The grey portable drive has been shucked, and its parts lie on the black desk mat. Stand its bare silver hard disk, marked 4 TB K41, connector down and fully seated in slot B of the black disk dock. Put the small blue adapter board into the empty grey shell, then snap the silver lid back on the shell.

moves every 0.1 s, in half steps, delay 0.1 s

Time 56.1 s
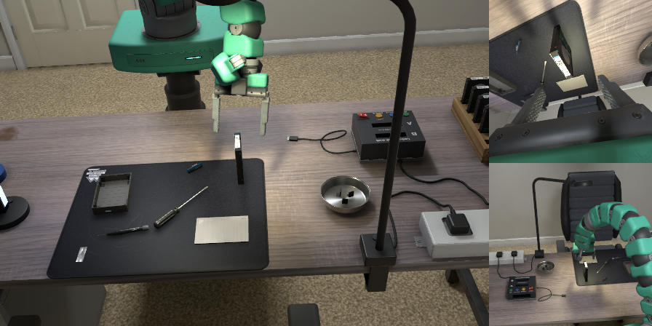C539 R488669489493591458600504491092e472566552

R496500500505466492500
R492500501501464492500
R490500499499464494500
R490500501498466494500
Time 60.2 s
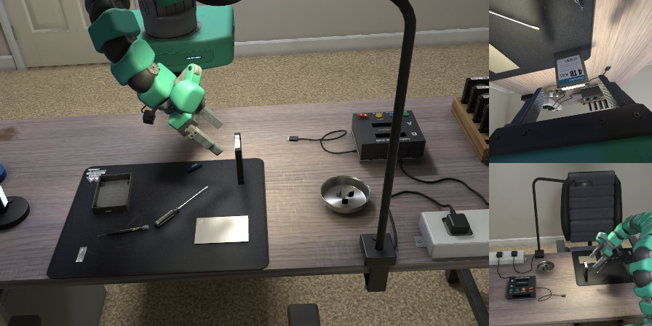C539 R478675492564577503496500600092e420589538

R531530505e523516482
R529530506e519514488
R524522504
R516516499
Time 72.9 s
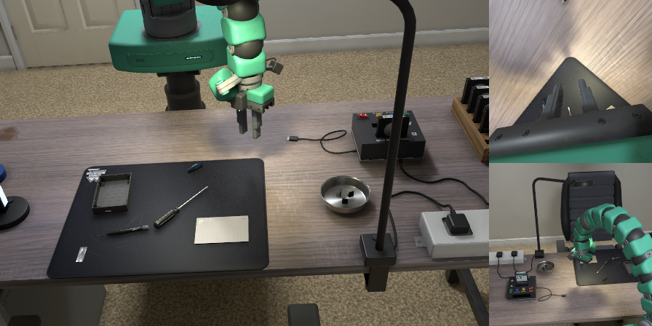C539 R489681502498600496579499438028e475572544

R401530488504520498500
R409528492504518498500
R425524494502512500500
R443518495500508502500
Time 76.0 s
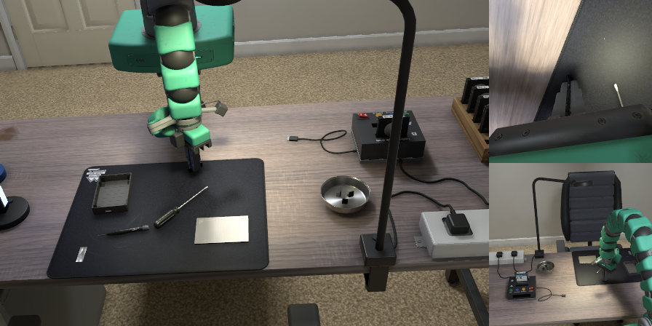C539 R457701499500600500562500422004e452584532

R496474498
R490452497500496500500
R473446490500488500500
R458458481500478500500e452476500
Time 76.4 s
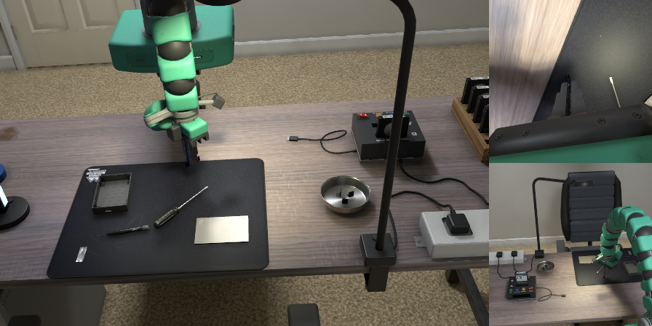C539 R456694498500600499564500423004e451581533

R446476476500470500500
R442490475500464500500
R440498475500464502500
R440498475500464502500
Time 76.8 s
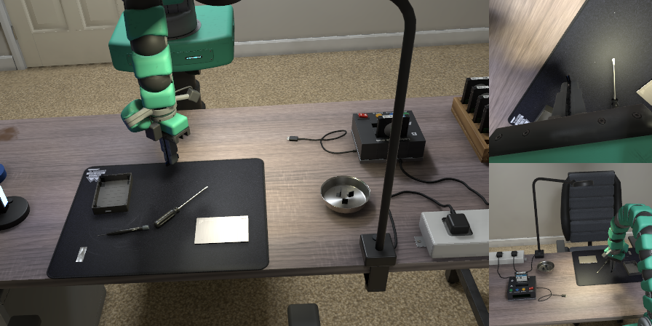C539 R444690493501600500581500441004e439578532

R440496473500462500500
R439494471498462500500
R442496475498464502500
R442496475498464502500
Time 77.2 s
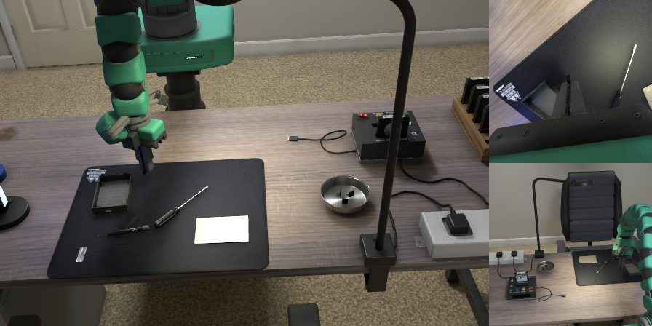C539 R431690486500600500594500466004e429581529

R444496473498464500500
R446496476498466500500
R452496480498470502500
R462496481500476502500
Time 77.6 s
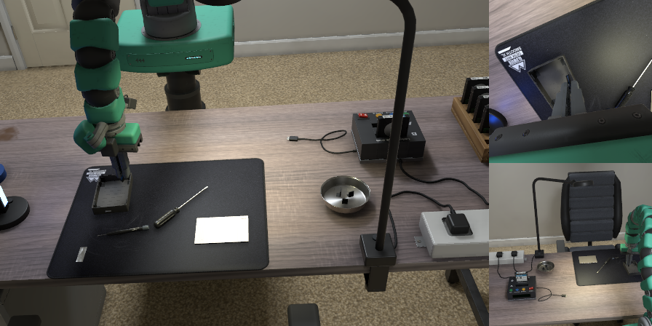C539 R419690480500600500600500492004e420584526

R473498488500482500500
R481498492498488500500
R490496495498494500500
hold
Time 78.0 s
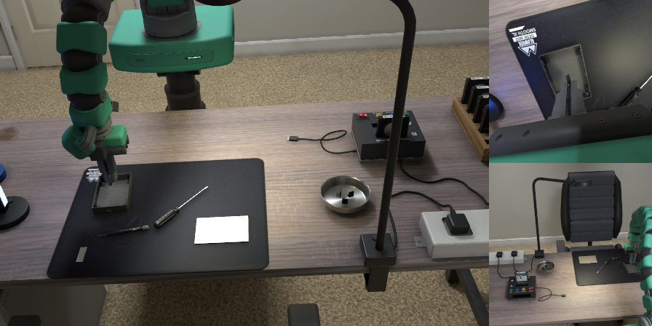C539 R413690478500600500600500505004e417586525

hold
hold
R498512502500498500500
R496530504500496500500
R496538504500496502500
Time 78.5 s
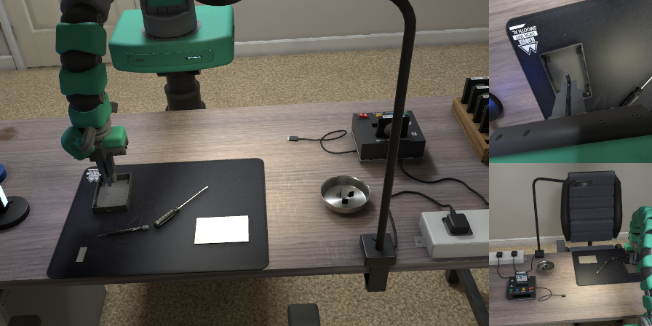C539 R413691477500600500600500506004e416587524

R496536504
R498528504
R500518502500500500514
R500506500
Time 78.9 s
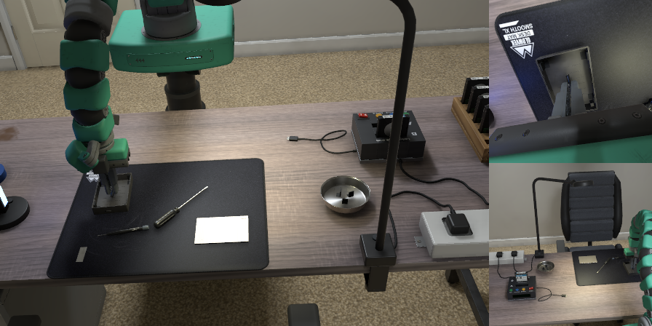C539 R412699478499600500600501508004e416592522

R500500500
hold
hold
hold
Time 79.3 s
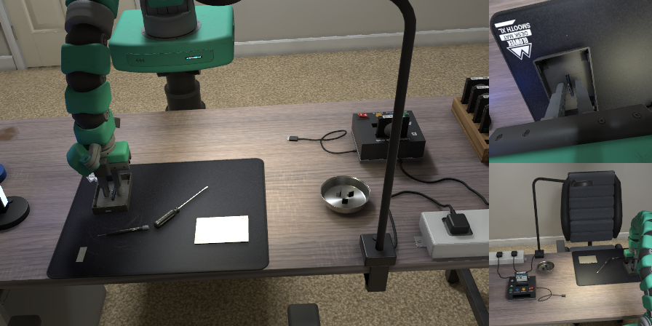C539 R413701478499600500600501508018e416593522

R502474500
R506450498498498498540
R519444492498488498540
R533456487502480500540
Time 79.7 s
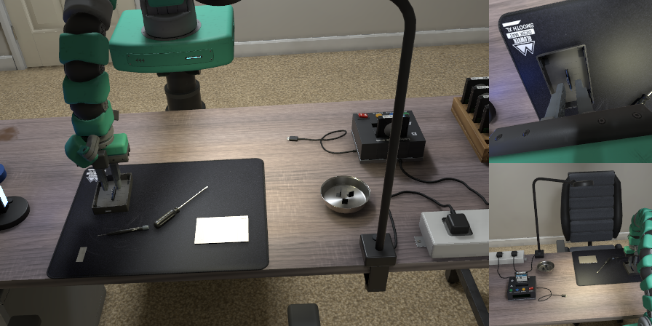C539 R413694477500600499600500510019e416589523

R547476482502472500540
R552494476500464500540
R554502475500462500535
R554502477500462500500
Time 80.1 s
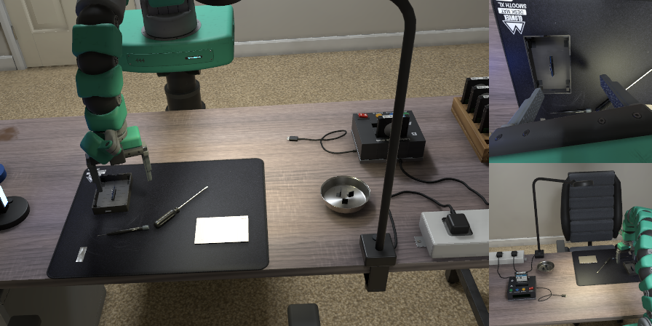C539 R424690473500600500595500532108e424587522

R554498477500462500500
R554498475500464500500
R554500475498464500500
R554502477498462498500
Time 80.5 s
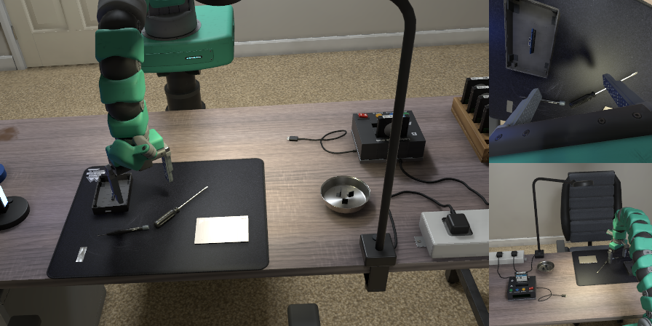C539 R436690467499600500582501558108e434591518

R554500475500462498500
R554500475500464500500
R554500477498464500500
R554500475498464498500
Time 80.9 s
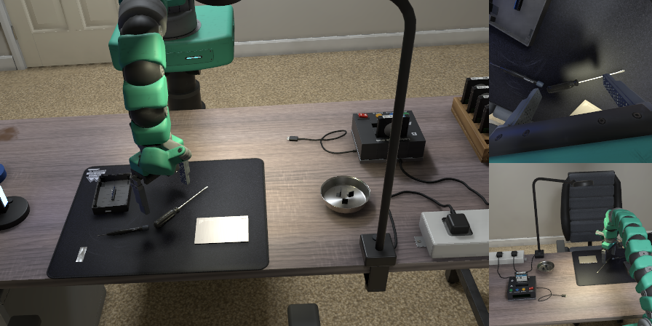C539 R448691462499600500562500579108e443595515

R552502478500462498500
R554502477500462500500
R554498475498464500500
R552502478500464498500
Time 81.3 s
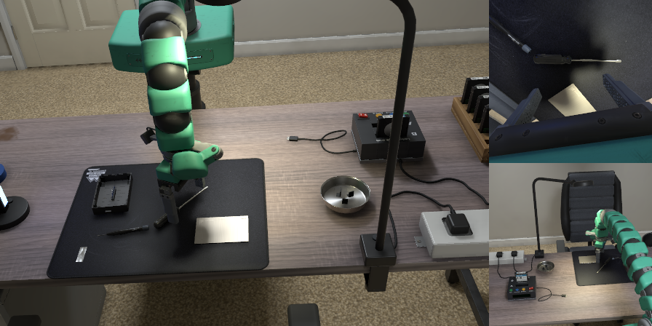C539 R460691457499600500537500593108e451601512

R550500478498464498500
R548500478498466500500
R545502482500470500500
R537500483498476498500
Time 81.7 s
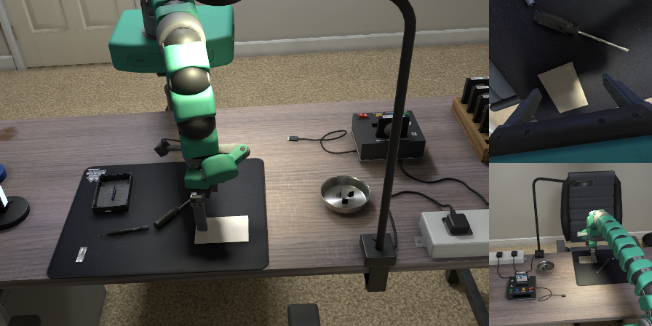C539 R471692451499600500511500599108e458610509

R523500490498482498500
R517498493500488498500
R508498497500494500500
hold
